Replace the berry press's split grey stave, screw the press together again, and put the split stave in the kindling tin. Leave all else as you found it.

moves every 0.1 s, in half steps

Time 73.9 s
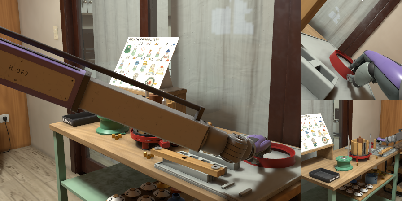C511 R588604521538581545551441563005t513537622i523559622m505556624r492529563l482531557e534569475

Rm500501499r500500501l501500500
Rt500499499i500501500r500499500
Rt500495499i500505500m500505499l500500501
Rt501490500i500510501m500511500r500500505l500500502
Rt502492500i501508500m501509500r499502510l500500509
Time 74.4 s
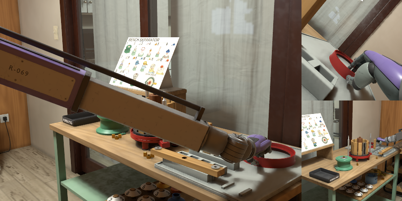C511 R588604521538581545551441563020t514530621i523566623m505564623r492529567l482531558e535569475

Rt501496500i501503500m501504500
Rt501500500m501500500r499502508l500501509
R498492498i500498500l500502506
R498484498l500502505
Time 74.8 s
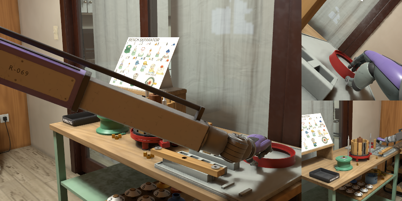C511 R588603521538581545551441563022t515529621i524566623m506566623r491531577l482532568e535569475

R496470499r500500501
R494456503498500500500r500500501
R480440513498502502500
R465426523496506503500
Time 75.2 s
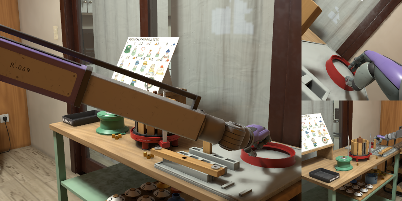C511 R586594522538582543552442563022t515529621i523566623m506566623r491531578l482532570e533562476

R443414537493510507500
R429406547491512509500
R420404552491512509500
R418404556491514509500
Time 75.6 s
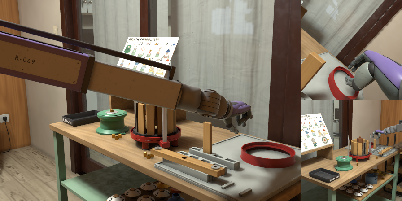C511 R572576531536586535560449562022t515529621i523566623m506566623r491531578l482532570e518543486

R416408557490514511500
R411416559490514513500
R407426560490516513500
R402432566490516515500
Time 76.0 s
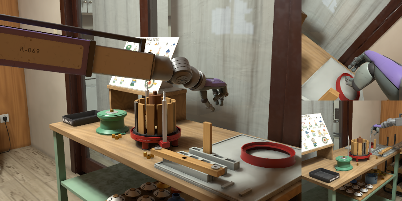C511 R554561543533591525571459558022t515529621i523566623m506566623r491531578l482532570e500524500

R402438568490516515500
R400440567490518515500
R400440565490518515500
R400440565490518517500
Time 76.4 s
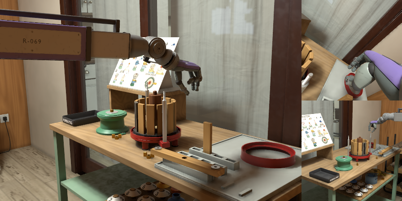C511 R534549556525596515580470552022t515529621i523566623m506566623r491531578l482532570e481509515

R398450567492518517500
R398464567492518517500
R398488569492518517500
R398508569492518517500
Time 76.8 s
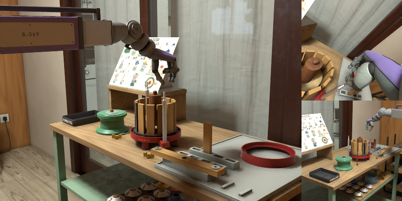C511 R513544569516598507589483542022t515529621i523566623m506566623r491531578l482532570e465499531

R398528569493518519500
R396540567493518519500
R407548562496516518500
R416552555496514516500
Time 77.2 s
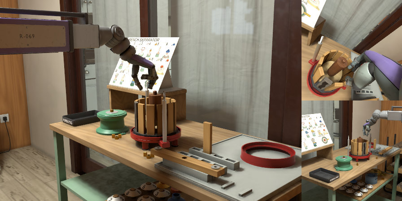C511 R493552582505600501595495532022t515529621i523566623m506566623r491531578l482532570e451502547

R440550540498510512500
R461546523499506508500
R483532510
R494520501
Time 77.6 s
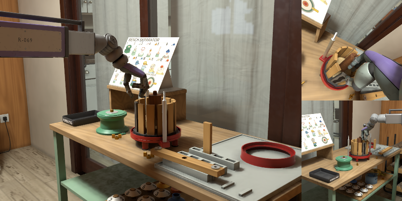C511 R485561587501600500596499528022t515529621i523566623m506566623r491531578l482532570e446508554

R500508498500500502500
hold
hold
hold
R499510496
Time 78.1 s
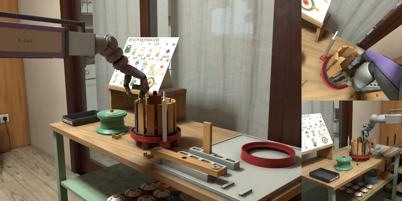C511 R486561587500600500596500528022t515529621i523566623m506566623r491531578l482532570e446509555

R497524496500498500500
R497534496
R499534496
R501530496
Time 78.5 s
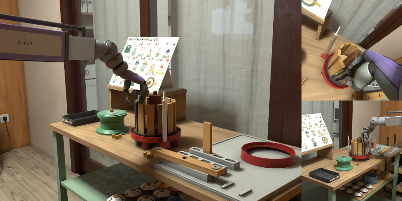C511 R485567587500600500596500529022t515529621i523566623m506566623r491531578l482532570e446514554

R501524496
R500514498
R500504498
hold
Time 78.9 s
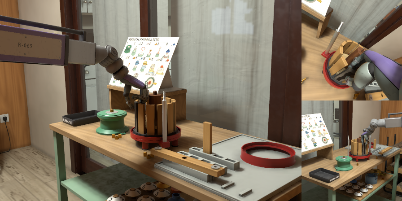C511 R485571586500600500596500529022t515529621i523566623m506566623r491531578l482532570e446517554

hold
Rt500502500i500499500m500497500
Rt500504500i500497500m500495500
hold
Rt500503500i500497500m500495500
Rt500503501i500497500m500495500
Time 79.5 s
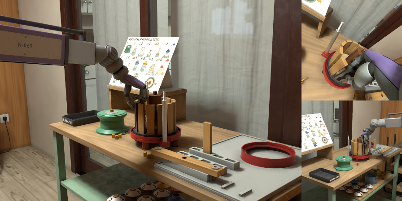C511 R485571586500600500596500529014t515533621i523563623m506561623r491531578l482532570e446517554

Rt500503501i500497500m501495500
Rt500504500i500497499
Rt500499499i500496499m500500499
Rt500499499i500498499
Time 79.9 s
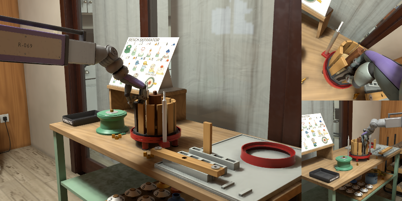C511 R485571586500600500596500529010t515534623i524559622m507558623r491531578l482532570e446517554

Ri500501500
hold
Rm500501500
hold
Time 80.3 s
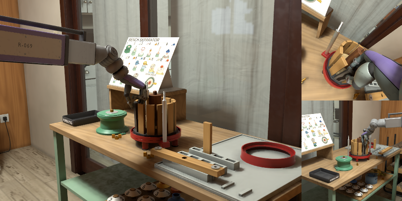C511 R485571586500600500596500529012t515532622i524560622m506559623r491531578l482532570e446517554

Ri500502501
Rt500506499i500503501m500498500r500500499
Rt500502500i500503501m500499500
Rt500505500i500498499
Rt500499500i500495499m500501500
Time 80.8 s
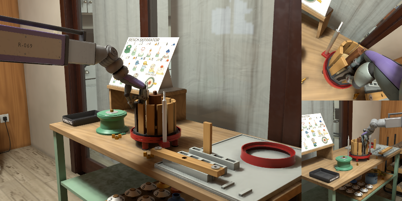C511 R485571586500600500596500529011t515535622i524562623m506559623r491531578l482532570e446517554

Ri500497499
Rt500501500i500504501m500499500
Rt501508498i500503501m500496499r500500498l501500500
Rt501513496i499498500m500494498r500499496l501499496
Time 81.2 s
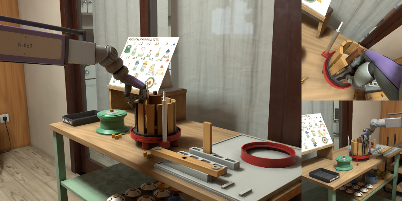C511 R485571586500600500596500529011t515535622i524563623m506560623r491531578l482532570e446517554

Rt501514495i499494499m499492497
Rt501512495m499492496r500499496l502499496
Rt501512496i499495499m499490496r500499496l502500496
Rr500499496l501500496
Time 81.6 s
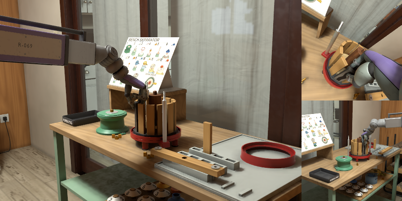C511 R485571586500600500596500529008t515537622i523560622m506559623r492530574l483531565e446517554

Rt501513495i500496499r500499496l501499496
Rr500499496l500499496
Ri500497499r500499496l500500496
R500496498r500499496
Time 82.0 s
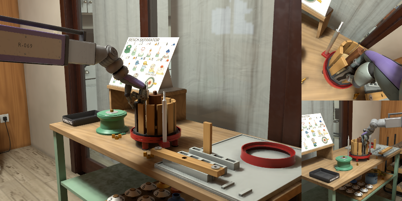C511 R485571586500600500596500529007t515537622i523560622m506559623r492529569l483531559e446517554

R500490498r500500496l500500498
R500480498r500500496
R501472496
R501462496
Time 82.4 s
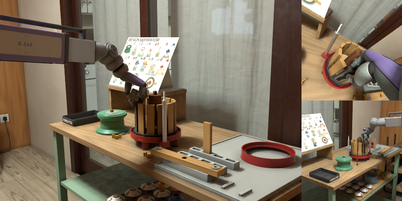C511 R485568587500600500596500529008t515537622i523560622m506559623r492529565l483531557e446515554

R501448496r500500497
R498434498
R498422498
R500416498
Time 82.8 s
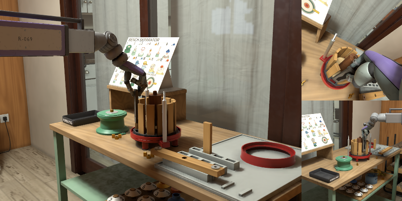C511 R485556586500600500596500529007t515537622i523560622m506559623r492528564l483531557e446505554

R500414498
R500416498
R500426498
R501442496
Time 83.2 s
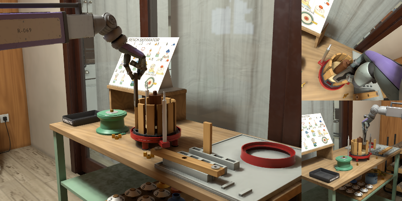C511 R485540587500600500596500529007t515537622i523560622m506559623r492528564l483531557e446491554

R501466496
hold
R500496498
hold
hold
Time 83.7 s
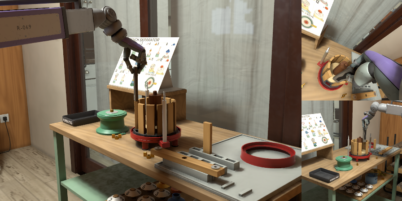C511 R485536586500600500596500529007t515537622i523560622m506559623r492528564l483531557e446488554

R493488505500496500500
R484478516498488498500
R465470536492476497500
R448472556489464494500
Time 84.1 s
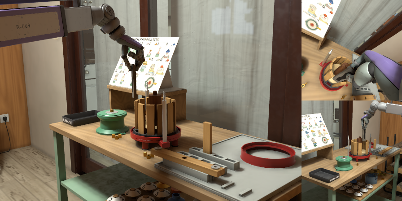C511 R482533590501600498593500536007t515537622i523560622m506559623r492528564l483531557e443485556

R431490575487452494500
R424512585487446492500
R417530590487442490500
R415536589487440488500t500513495
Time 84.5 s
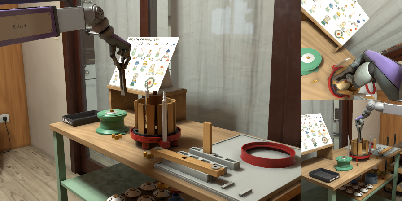C511 R468534606509599489575500566007t515537622i523560622m506559623r492528564l483531557e434486567

R415540589490440487500
R413542591492440487500
R415540589494440485500
R413542589494440485500
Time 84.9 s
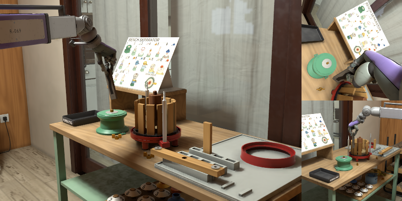C511 R451542624524596489543500590007t515537622i523560622m506559623r492528564l483531557e422494579

R413542589496440483500
R413542589496440483500
R414542587500440484500
R416542586502440484500
